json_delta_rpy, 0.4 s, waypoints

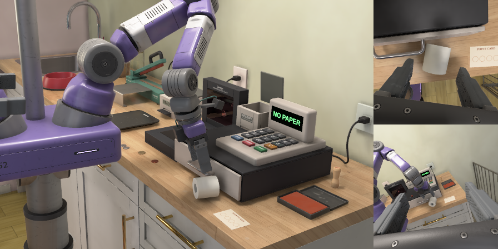R 429 -106 379, -1 100 -7, 98 0 -18, 94. L 272 360 104, 5 27 -96, 98 -19 0, 72. Camera 1289 -206 606, -84 43 -33, 45 89 2

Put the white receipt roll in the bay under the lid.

{"right": {"position": {"x": 0.5, "y": 0.4, "z": -0.2}}, "left": {"position": {"x": -0.4, "y": -8.8, "z": -64.0}, "rotation": {"roll": 4.0, "pitch": -0.9, "yaw": -0.6}}}
